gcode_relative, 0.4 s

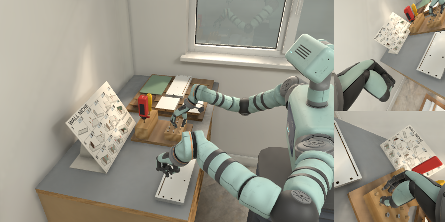R 574 -212 108, 0 0 -100, 94 33 0, 20, tips 13 23 105, 20 55 105, 5 56 105. L 503 297 264, 0 0 -100, -94 34 0, 0, tips 18 -37 68, 14 -41 105, 5 -36 62. Base. Camera 329 927 912, 22 -82 -52, -97 -25 -2

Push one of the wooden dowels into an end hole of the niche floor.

T1 G91 G1 X-0.9 Y4.8 Z-12.5 A0.0 B0.0 C0.0 S20.3
